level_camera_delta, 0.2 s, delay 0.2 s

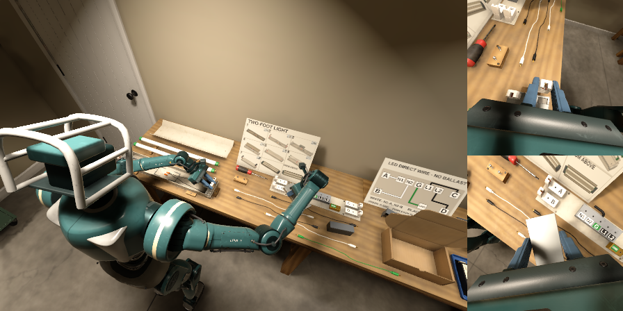R 302 871 526, -16 94 30, 90 1 44, 55. L -102 935 602, 68 67 -29, -39 -1 -92, 25. Base. Camera 1050, 1 76 65, 100 -1 0

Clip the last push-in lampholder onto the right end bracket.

R500499500500500500490 L480528499500499500476 B500500500
